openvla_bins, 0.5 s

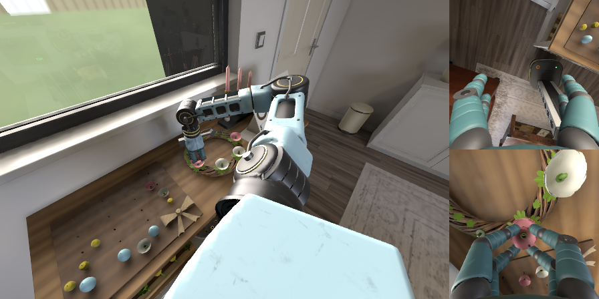R -118 36 657, 0 71 71, 45 63 -63, 12, tips 19 -13 129, 19 15 130, -19 11 129, -19 -14 130. L -390 386 38, 0 70 71, 39 -65 65, 112, tips 19 66 131, 19 -66 131, -19 -66 131, -19 66 131. Base. Head -67 45. Camera 582, 0 -70 -71

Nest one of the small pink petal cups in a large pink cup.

128 129 128 128 128 128 1 128 128 128 128 128 127 128 128 128 128 128 128 128 128 128 128 128 128 255 128 128 128 128 128 128 128 128 128 128 128 128 128 128 128 128 128
